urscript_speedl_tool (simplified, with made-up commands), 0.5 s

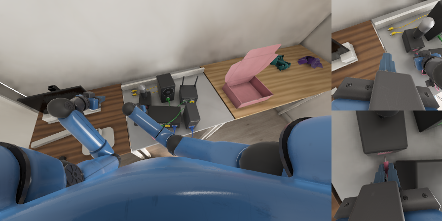R -160 726 405, 19 88 43, 96 -26 9, 11. L -358 510 365, 13 71 70, 96 9 -26, 0. Base. Camera 781, 0 87 49, 100 0 0

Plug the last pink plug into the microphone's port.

right: speedl(in_tool([0.003, -0.001, 0.006, -0.03, 0.18, 0.06]), a=5)
right: rq_move(254)
left: speedl(in_tool([0.000, 0.000, 0.000, 0.00, 0.00, 0.00]), a=5)
left: rq_move(254)
set_base([0.000, 0.000, 0.000])
